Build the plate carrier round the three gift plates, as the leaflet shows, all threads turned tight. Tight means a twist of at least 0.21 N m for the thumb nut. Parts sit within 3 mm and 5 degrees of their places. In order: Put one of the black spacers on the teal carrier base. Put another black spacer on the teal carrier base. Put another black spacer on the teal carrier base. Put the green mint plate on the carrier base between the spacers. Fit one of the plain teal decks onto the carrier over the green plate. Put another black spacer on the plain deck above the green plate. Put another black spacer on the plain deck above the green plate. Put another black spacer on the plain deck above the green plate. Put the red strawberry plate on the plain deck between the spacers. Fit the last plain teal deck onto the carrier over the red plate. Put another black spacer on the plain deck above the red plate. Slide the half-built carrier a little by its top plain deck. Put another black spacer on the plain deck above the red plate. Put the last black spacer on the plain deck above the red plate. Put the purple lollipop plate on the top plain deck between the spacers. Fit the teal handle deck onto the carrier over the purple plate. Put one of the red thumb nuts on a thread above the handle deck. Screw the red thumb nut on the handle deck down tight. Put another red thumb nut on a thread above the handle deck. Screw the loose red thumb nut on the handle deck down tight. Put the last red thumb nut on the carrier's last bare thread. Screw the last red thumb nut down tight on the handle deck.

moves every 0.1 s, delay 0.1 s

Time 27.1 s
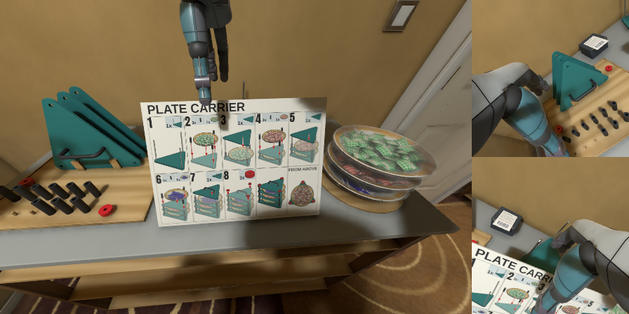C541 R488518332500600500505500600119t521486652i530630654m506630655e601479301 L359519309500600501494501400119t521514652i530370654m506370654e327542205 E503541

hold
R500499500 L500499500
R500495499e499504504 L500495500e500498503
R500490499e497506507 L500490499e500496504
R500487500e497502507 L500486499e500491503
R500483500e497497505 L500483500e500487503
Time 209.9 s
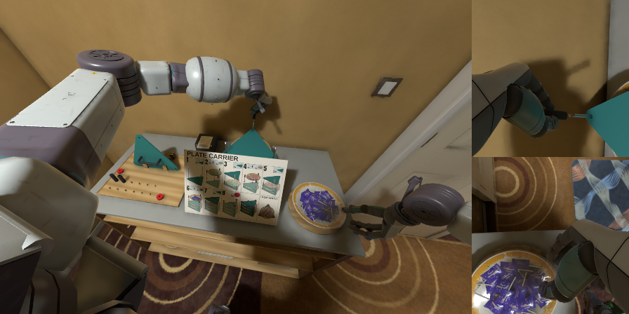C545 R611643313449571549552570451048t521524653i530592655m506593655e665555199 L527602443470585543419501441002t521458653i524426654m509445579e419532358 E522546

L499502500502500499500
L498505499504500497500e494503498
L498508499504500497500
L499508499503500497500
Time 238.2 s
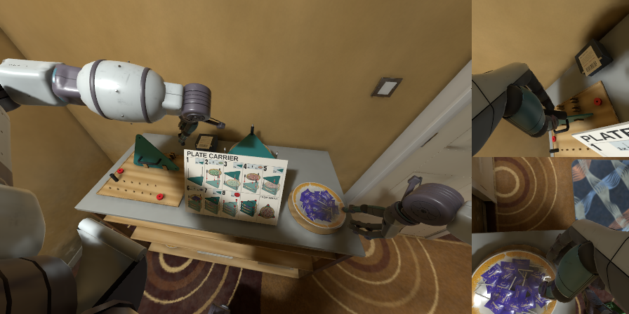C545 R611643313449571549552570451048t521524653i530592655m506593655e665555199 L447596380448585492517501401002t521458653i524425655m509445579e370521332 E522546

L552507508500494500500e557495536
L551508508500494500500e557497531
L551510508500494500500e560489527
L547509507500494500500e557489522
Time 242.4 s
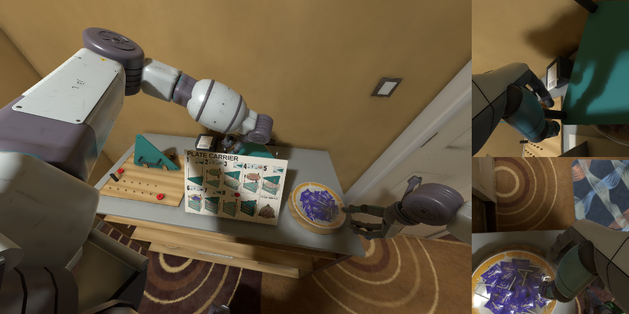C545 R611643313449571549552570451048t521524653i530592655m506593655e665555199 L489625386450586486535505407017t520468653i527417655m509444579e425524359 E522546

L500485500
L500472500
L497461500i501500500e489477494
L484459499500503500500e476474490
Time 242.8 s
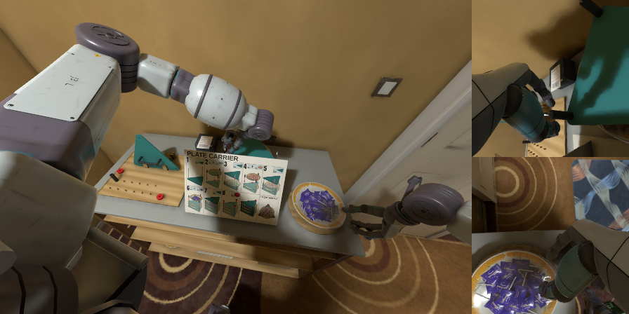C546 R611643313449571549552570451048t521524653i530592655m506593655e665555199 L489618386450586486535505407017t520468653i529417655m509444579e423520358 E522546

L470465496500506500500e460478485
L456478495499507500500e449487481
L449485495499508500500e442492476
L446491494499509501500e439498472
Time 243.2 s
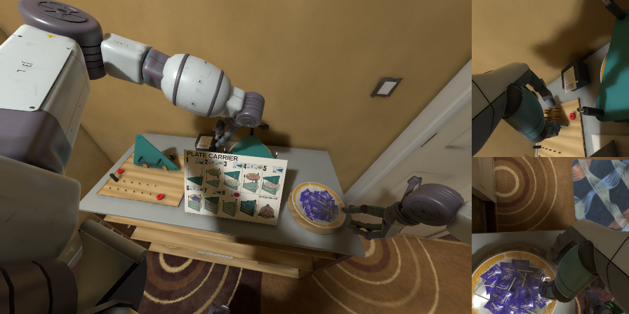C545 R611643313449571549552571451048t521524653i530592655m506593655e665555199 L477603385450586490528505404017t520468653i530417655m509444579e407511352 E522546

L447492494500510501500e437501467
L448492494499510500500e438506462
L448492494499509500500e437512457
L447494494500509500500e437518451
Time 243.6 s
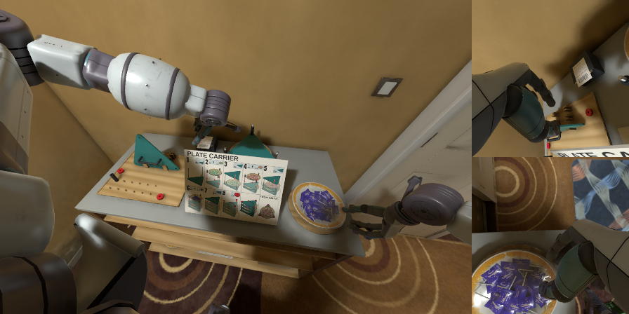C545 R611643313449571549552570451048t521524653i530592655m506593655e665555199 L454600383448585497514504401017t520468653i530417655m509444579e380512337 E522546

L447497494500510500500
L449501495499510501500
L451504495499509501500
L454506496500509500500
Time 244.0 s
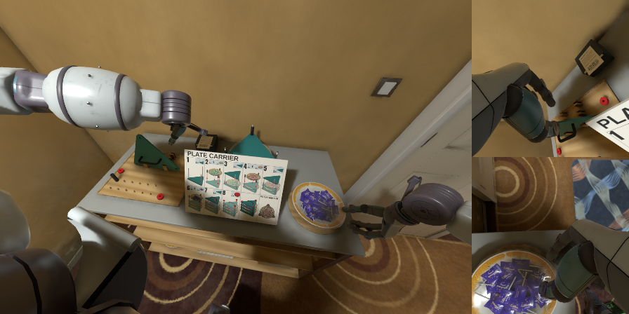C545 R611643313449571549552570451048t521524653i530592655m506593655e665555199 L431598381448585504499504400017t520468653i530417655m509444579e354523314 E522546

L455509496500509500500
L454513495500509500500e469544435
L451516495500510500500e475534433
L449519495500510501500e480526431
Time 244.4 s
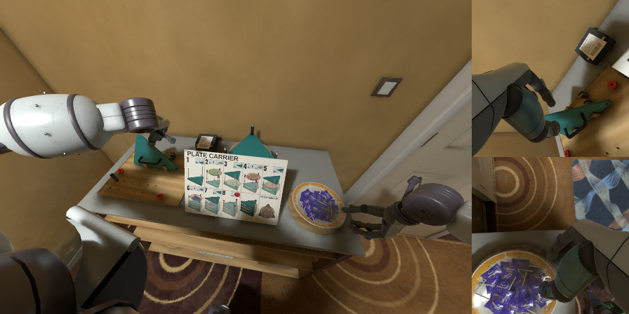C545 R611643313449571549552570451048t521524653i530592655m506593655e665555199 L411602379449585510485503401017t520468653i530417655m509444579e337543287 E522546

L450521496500510500500
L451528495500510500500
L453525497501511499500e495515445
L454530496500511500500e497510453
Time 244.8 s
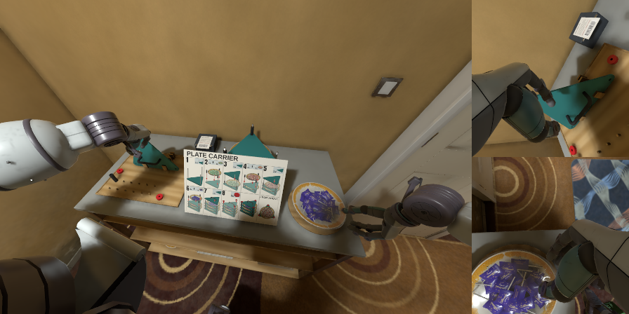C545 R610643312449571549552571451048t521524653i530592655m506593655e665555198 L389611377450585517470502405017t520468653i530417655m509444579e331552259 E522546

L455532497500510500500e498504461
L456534497499510499500e499500468
L457533498499510499500e499496475
L457532498500510500500
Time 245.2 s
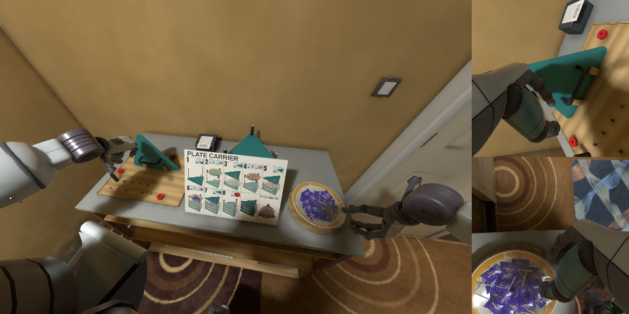C545 R611643313449571549552570451048t521524653i530592655m506593655e665555199 L370625376453585524456501410017t520468653i530417655m509444579e330554242 E522546

L456533497500510500500
L457532496500509499500
L460529497500509499500e498477507
L467524498500507500500e498477512
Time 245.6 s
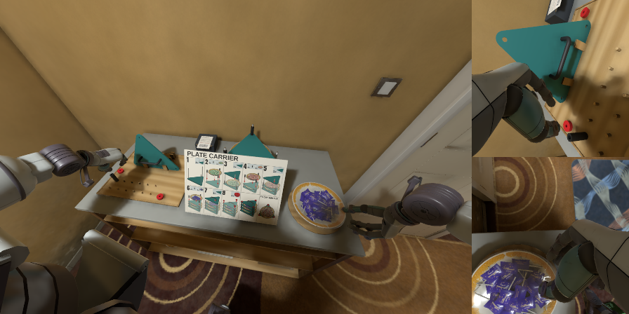C545 R611643313449571549552570451048t521524653i530592655m506593655e665555199 L351639375457585531443501418017t520468653i530417655m509444579e329547238 E522546

L478516499500505500500e499481514
L489508500e500489511
L495504499
hold
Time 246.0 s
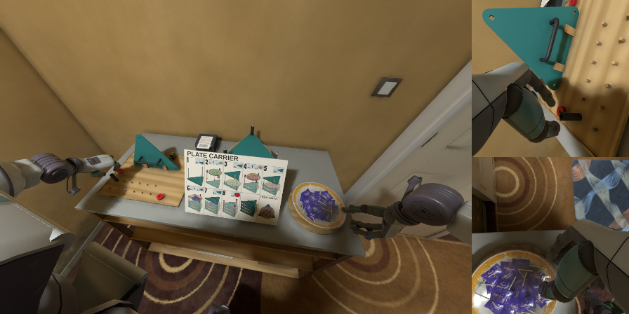C545 R611643313449571548552570451048t521524653i530592655m506593655e665555199 L341646375460585534436501423017t520468653i530417655m509444579e328539242 E522546

L499500500
hold
hold
hold
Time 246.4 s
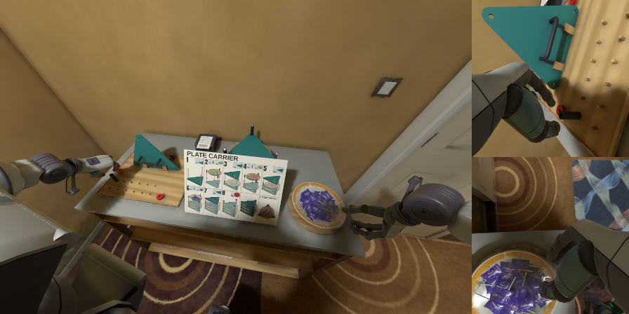C545 R611643313449571549552570451048t521524653i530592655m506593655e665555199 L340646375460585534436501423017t520468653i530417655m509444579e328539243 E522546

L501505500499501501500t501499500i493500500m500502514
L501511499t501497500i493499500
L501518500t501494499i495503499m500501508
L500521500t501500500i499501500m500499503
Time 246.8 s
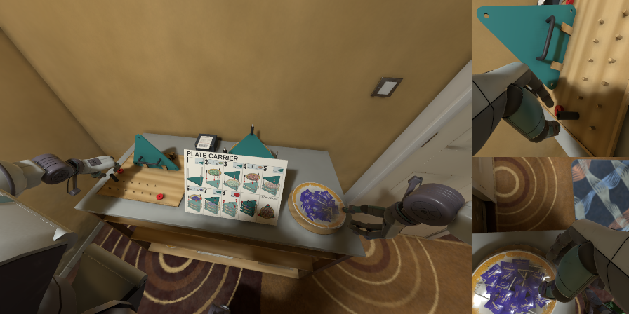C545 R611643313449571549552570451048t521524653i530592655m506593655e665555199 L340649375459585533436499423015t521467653i524416655m509446590e328539244 E522546

L500519500t500499500i500502500
L500514499t500502501i500499501
L501507499t500499500i500501500
Lt500501500i499500500
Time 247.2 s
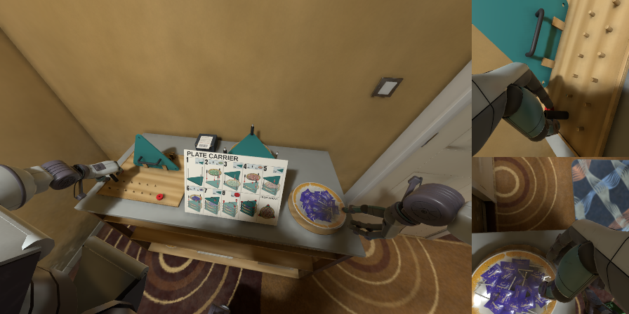C545 R611643313449571548552570451048t521524653i530592655m506593655e665555199 L340657375459585533436499423013t522465653i523418655m509445592e329545245 E522546

Lt500501500i500501500
L500500500
Lt500499500i500502500
Lt500495500i501505500
Li501505500
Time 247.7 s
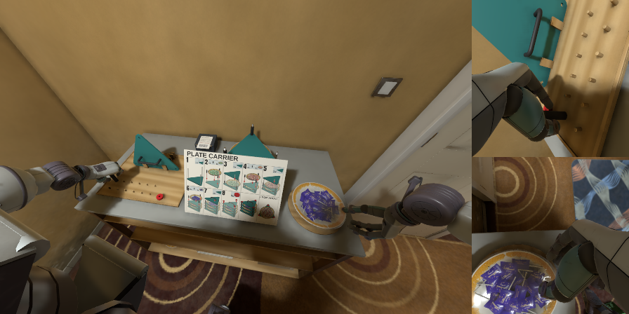C545 R611643313449571549552570451048t521524653i530592655m506593655e665555199 L341657374459585533436499423013t522465653i523419655m509445592e329545245 E522546

Lt500496500i501505500
Lt500496500i500505500
Lt500496500i500505500
Lt500499500i500503500
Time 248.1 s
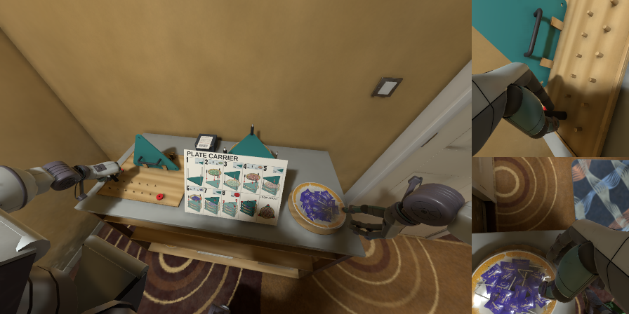C545 R611643313449571549552570451048t521524653i530592655m506593655e665555199 L341657374459585533436499423004t522460653i524425655m509445592e329545246 E522546

Lt500498499i501503499
Lt500494498i501507498m500500497
Lt501490497i502509497m500501496
L500499500i501508497
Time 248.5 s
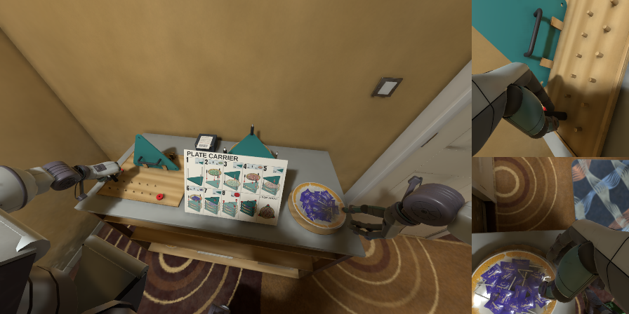C545 R611643313449571549552570451048t521524653i530592655m506593655e665555199 L341657374459585533436499423003t521460653i524427655m509445591e329545245 E522546

L500494500t501490498i501509497m500500496
L501486500m500500496
L505474500500499500500t501491498m500500496e499492490
L512466501500497500500m500500496e499496485
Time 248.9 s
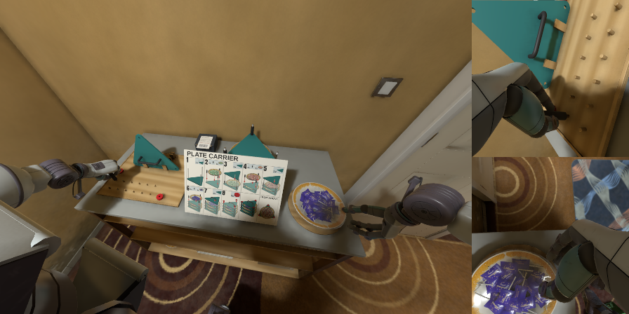C545 R611643313449571549552570451048t521524653i530592655m506593655e665555199 L341653374459585533436499423002t521459653i524427655m509446586e329543245 E522546

L527466502500494500500e500505486
L539472502500492500500m500500496
L545474504500490500500
L547474505500489500500m500499497
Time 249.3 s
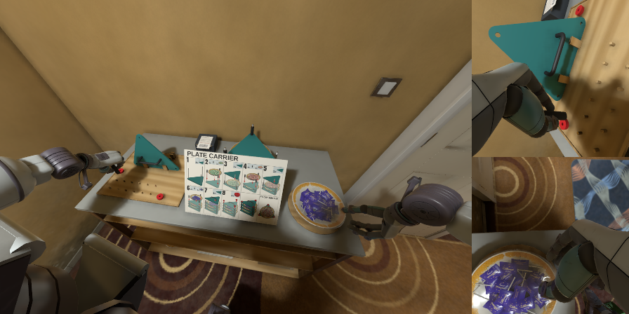C545 R611643313449571548552570451048t521524653i530592655m506593655e665555199 L354639375457585529444500417002t521459653i524427655m509446581e329546240 E522546

L548475504500490500500e502517514
L547476504500490500500e502512522
L547475504500490500500e502507529
L547476503500490501500e503500538
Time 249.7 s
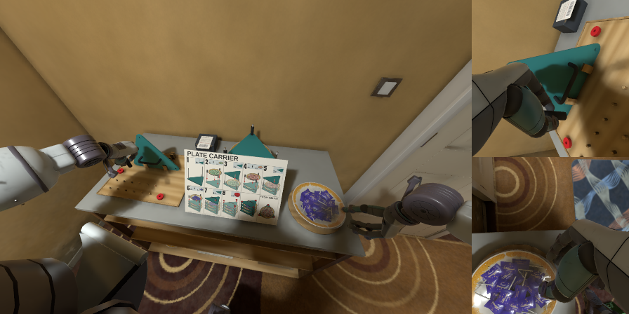C545 R611643313449571549552570451048t521524653i530592655m506593655e665555199 L374628377453585522458500409003t521459653i524427655m509445579e330553245 E522546

L547476503500490501500
L547475504499490500500e505479553
L547476504499489500500
L547476504499489501500
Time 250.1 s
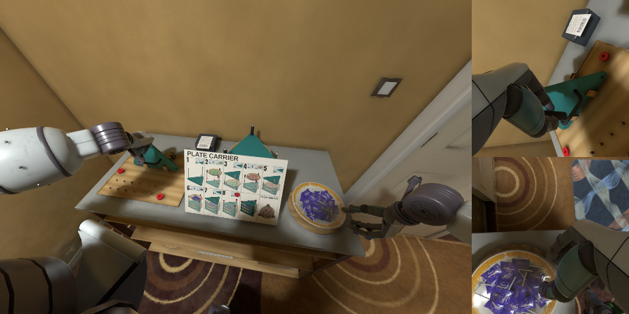C545 R611643313449571549552570451048t521524653i530592655m506593655e665555199 L394617378450585515472500404003t521459653i524427655m509445579e331550263 E522546

L547476504499490501500
L548476504500490500500
L548478504500490500500
L549479504499490501500
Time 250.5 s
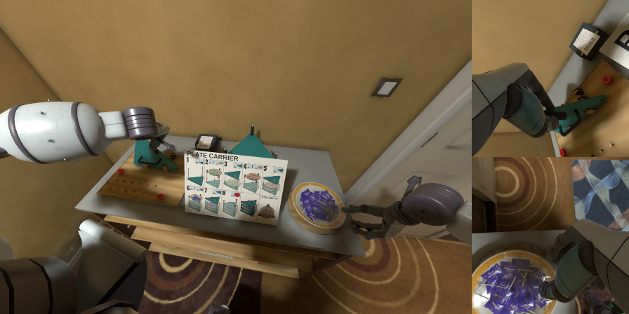C545 R611643313449571548552570451048t521524653i530592655m506593655e665555199 L414607379449585508487501401003t521459653i524427655m509445579e338540289 E522546

L550481504499491501500e539471564
L551483503499492501500
L551485503499492501500
L552488502499492500500e550475552
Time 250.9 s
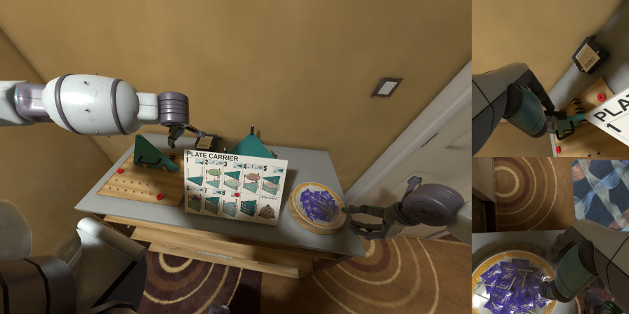C546 R611643313449571548552570451048t521524653i530592655m506593655e665555199 L436598379447585501500501400003t521459653i524427655m509445579e354528315 E522546

L552491502499493500500e555474548
L552492502499494500500e554477542
L552495501499495500500e555484538
L552497501500496500500e555490534
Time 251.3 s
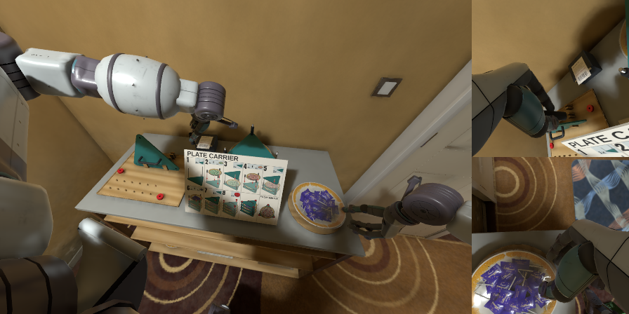C545 R611643313449571549552570451048t521524653i530592655m506593655e665555199 L458595380448585495511500401003t521459653i524427655m509445579e376518336 E522546

L552499501500496500500e554494530
L553500501500497500500e558487526
L552504500500497500500e561482522
L552506499e561483518
